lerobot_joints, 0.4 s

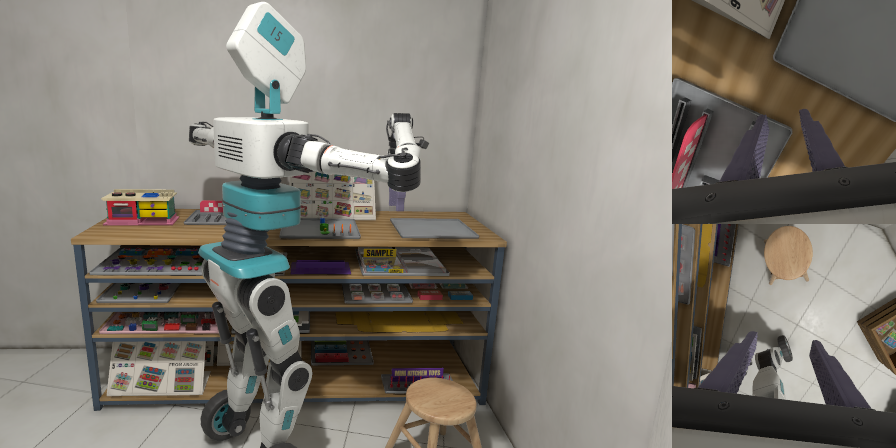R joints 72 72 -51 123 -83 111 -101, 352 -328 240, 0 0 -100, -48 -88 0, 70. L joints 52 90 -58 109 -92 85 18, 355 471 119, -1 0 -100, -2 -100 0, 42. Torso joints 386. Base. Camera -737 -1365 565, 61 75 -26, 78 -62 2
{"right_j1.pos": 71.6, "right_j2.pos": 72.0, "right_j3.pos": -50.7, "right_j4.pos": 123.1, "right_j5.pos": -82.7, "right_j6.pos": 111.1, "right_j7.pos": -100.6, "right_grip.pos": 55, "left_j1.pos": 51.7, "left_j2.pos": 90.1, "left_j3.pos": -57.9, "left_j4.pos": 109.4, "left_j5.pos": -91.9, "left_j6.pos": 84.6, "left_j7.pos": 18.5, "left_grip.pos": 33, "t1.pos": 386.0, "forward.pos": 0.0, "left.pos": 0.0, "turn_left.pos": 0.0}

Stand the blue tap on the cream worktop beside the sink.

{"right_j1.pos": 71.4, "right_j2.pos": 72.1, "right_j3.pos": -50.8, "right_j4.pos": 123.1, "right_j5.pos": -82.8, "right_j6.pos": 110.8, "right_j7.pos": -100.7, "right_grip.pos": 55, "left_j1.pos": 57.3, "left_j2.pos": 70.3, "left_j3.pos": -57.9, "left_j4.pos": 99.6, "left_j5.pos": -100.3, "left_j6.pos": 92.4, "left_j7.pos": 30.8, "left_grip.pos": 33, "t1.pos": 387.5, "forward.pos": 0.0, "left.pos": 0.0, "turn_left.pos": 0.0}
